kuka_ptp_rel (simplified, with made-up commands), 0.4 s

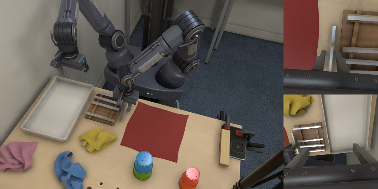R joints 19 13 38 90 -27 87 22, 422 -222 215, 0 0 -100, 0 -100 0, 110. L joints -35 37 3 108 -23 50 53, 368 -8 29, 0 0 -100, -2 -100 0, 26. Torso joints 326. Base. Camera 1049 234 988, -63 -16 -76, -31 95 6

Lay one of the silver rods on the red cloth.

L: PTP_REL {A1 0.21, A2 1.28, A3 -0.45, A4 0.36, A5 -0.51, A6 -1.71, A7 0.23}
